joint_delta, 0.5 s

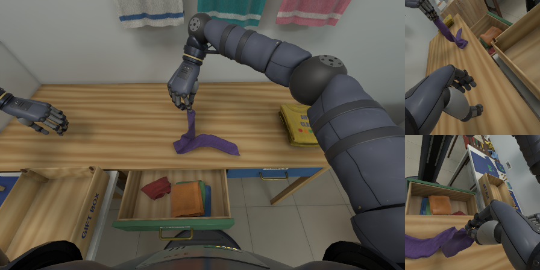R joints 89 3 -87 54 124 -95 -94, 518 46 1011, 1 0 -100, -85 53 -1, 0, tips 15 44 124, 23 51 126, 2 49 126, -12 47 122, -27 49 109. L joints 59 66 -52 50 111 -100 -106, 477 535 928, 0 -1 -100, -1 100 -1, 40, tips 15 -19 124, 21 -74 125, 4 -74 125, -12 -75 122, -27 -77 109. Torso joints 702. Base. Head 0 54. Camera 123 0 1403, 58 0 -81, 0 -100 0

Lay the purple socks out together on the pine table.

R468546497533481514487500t504528485i496482492m503491495r500500500l500500500 L500500500499500500500501t500500500i500500500m500500500r500500500l500500500
